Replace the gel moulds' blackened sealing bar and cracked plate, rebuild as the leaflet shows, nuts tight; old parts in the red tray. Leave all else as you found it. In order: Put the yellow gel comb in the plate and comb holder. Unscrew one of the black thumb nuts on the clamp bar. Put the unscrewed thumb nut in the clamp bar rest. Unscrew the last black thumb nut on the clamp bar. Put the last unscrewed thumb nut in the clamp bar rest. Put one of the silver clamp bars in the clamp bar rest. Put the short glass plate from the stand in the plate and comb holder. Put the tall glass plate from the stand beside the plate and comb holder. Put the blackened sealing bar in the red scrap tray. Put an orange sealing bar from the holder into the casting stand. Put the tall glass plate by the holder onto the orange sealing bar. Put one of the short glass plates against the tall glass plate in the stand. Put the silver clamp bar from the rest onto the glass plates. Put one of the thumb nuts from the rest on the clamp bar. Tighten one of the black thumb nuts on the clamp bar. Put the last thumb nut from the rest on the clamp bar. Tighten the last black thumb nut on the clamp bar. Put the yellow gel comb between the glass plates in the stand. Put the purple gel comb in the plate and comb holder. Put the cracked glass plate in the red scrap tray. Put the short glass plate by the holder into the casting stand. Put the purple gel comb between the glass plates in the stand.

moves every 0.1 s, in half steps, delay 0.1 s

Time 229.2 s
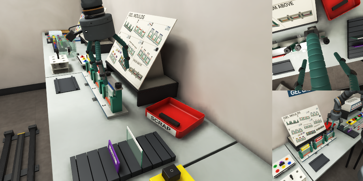C528 R473560397518598509582490444126e416453375

R512548527
R509552509
R506544500
R504530499
hold
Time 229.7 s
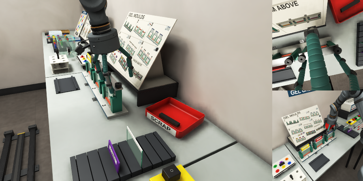C528 R476573401519598510582490444126e423458379

R500502500
hold
hold
R500500500500500500485
hold
hold
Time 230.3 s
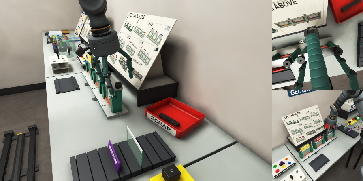C528 R476572401519598510582490444123e423459379

hold
hold
hold
R502498501500500500494
R502488501
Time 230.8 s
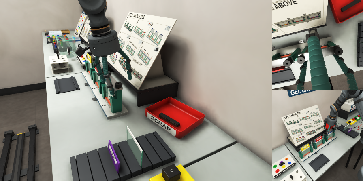C528 R476572401519598510582490444115e423459379

R502472501
R502458501
R502450501
R503440503
R502440501
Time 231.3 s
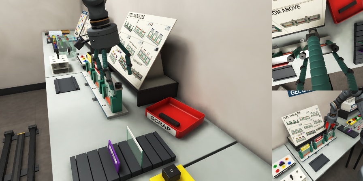C528 R476563401519598510582490444115e417454377

R500436500
R501428498
R505428497501498498500
R515440492501498496500
R539468479507494492500
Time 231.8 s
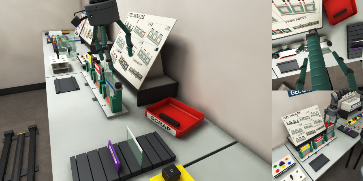C528 R477545401520597511583489445115e410450374

R564494466511490487500
R580514461514490484500
R586524463515490482500
R590530469515488480500
R592528472513490479500
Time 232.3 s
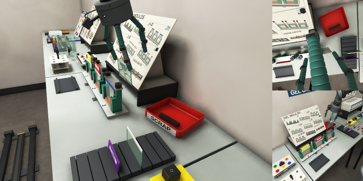C528 R495545393531592523585484451115e421455364

R595526475513492481500
R595526481511492480500
R596526484511492480500
R597526486510492482500
R597530488510492482500
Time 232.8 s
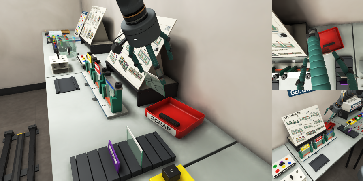C528 R520552387542584535586475456115e437469355

R590538490510494482500
R570544494507496485500
R550546496505498491500
R526540498502500494500
R509528499
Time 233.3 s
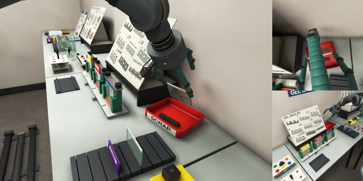C528 R539563385548577542586469459115e448487351

R500514500
hold
R499502502
hold
R499502502
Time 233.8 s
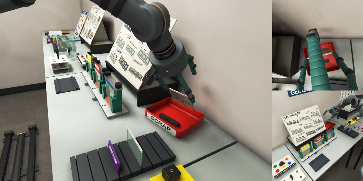C528 R539566385549576542585468458115e448487351

R500510500
R501520503
R503532503
R503538503
R501532503
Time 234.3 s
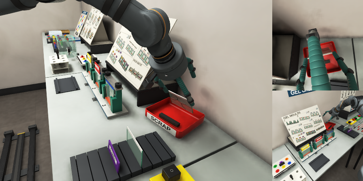C528 R540571386549576542585468458115e450491351

R502520501
R500514500
R500510500
R497508497
R492508493
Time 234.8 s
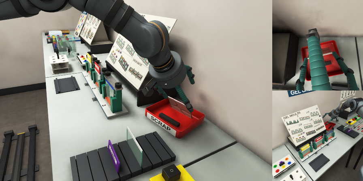C528 R540576386549576542585468458115e451494351

R489510490
R487514489
R487518489
R488518492500500500514
R494512494
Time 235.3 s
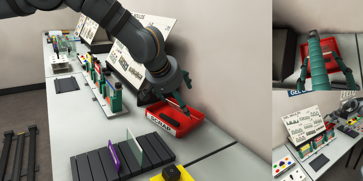C528 R537580383549576542585468458109e450493349

hold
hold
hold
hold
hold
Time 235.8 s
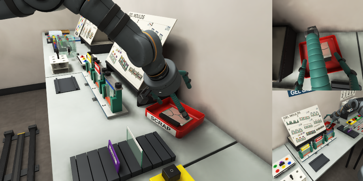C528 R536581383550576542585468458126e450493348

hold
R500484500
R500466500
R494444494499500502500
R486432485496502505500
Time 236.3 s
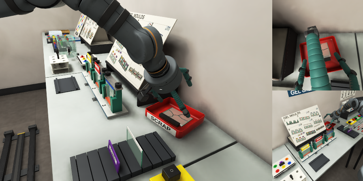C528 R536576382550576542585468458126e448488348

R469432460494506513500
R450442435492510518500
R438460414489512522500
R432476408485514525500
R429490404485516527500
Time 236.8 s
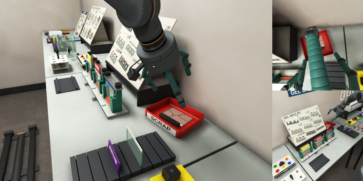C528 R525560367542585532585476453126e439472344

R428498406485516527500
R429510404483516526500
R430524405484516524500
R442546422485514520500
R454564441489510515500
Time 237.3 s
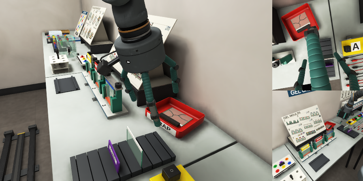C528 R507563342526595515581486443126e435467338

R473572466492506510500
R488566485
R496550499
R500532500
R500514500
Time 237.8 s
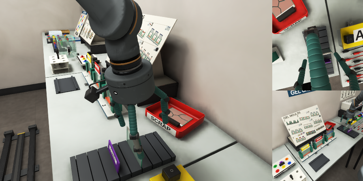C528 R502579336521597510580489441126e439473336

hold
R500500500
hold
hold
R501500503499500502500
R501500503499500504486
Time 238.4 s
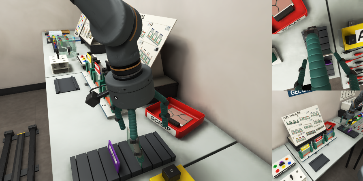C528 R502580336521597510580489441126e439474337

hold
hold
hold
R500500500500500500495
hold
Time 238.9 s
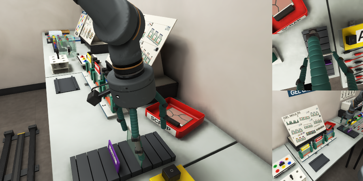C528 R502580336519598509580489441113e440474337

hold
R502488501500500500507
R500474500
R499458502
R493448508
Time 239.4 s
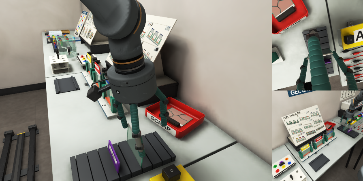C528 R502575336520598509580489441113e438472337

R478436528
R460432550500500500500
R447442571501498498500
R441458583
R443470589
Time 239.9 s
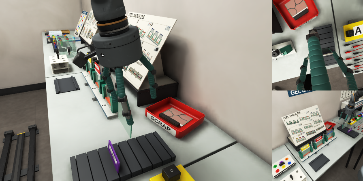C528 R491559351522597510580488442113e425458346

R446478594502498501500
R450482599
R458484602500498500500
R468486603500496500500
R473488605
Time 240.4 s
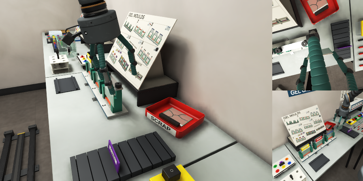C528 R479554377522597510581487443113e414451361

R478492604502498501500
R482496597503498499500
R489510577
R493524552
R496530524
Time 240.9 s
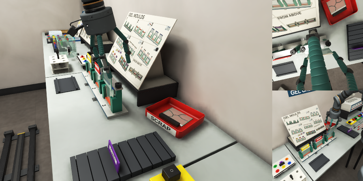C528 R474556400522597511582488444113e412451374

R498524506
R498512499
hold
R502500501
hold
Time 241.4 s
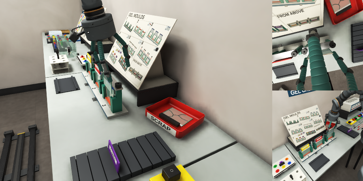C528 R474559401523597512582488444113e414452375

hold
R500504500501500498500
R502508501
R502512501501500498500
R502512501
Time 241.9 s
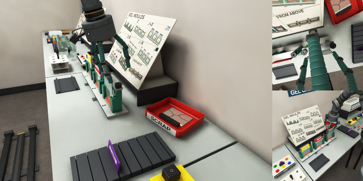C528 R475561401524596512582487444113e414453375

R498510499501500496500
R498508499502500494500
R500510500501500498500
R504514501499500504500
R504516501
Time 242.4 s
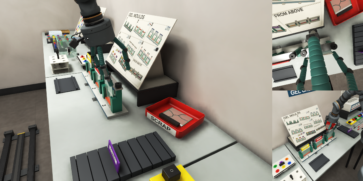C528 R475564401525596513581486444113e416453376

R502512501
R498510499
R498510499
R500510500
R500506500
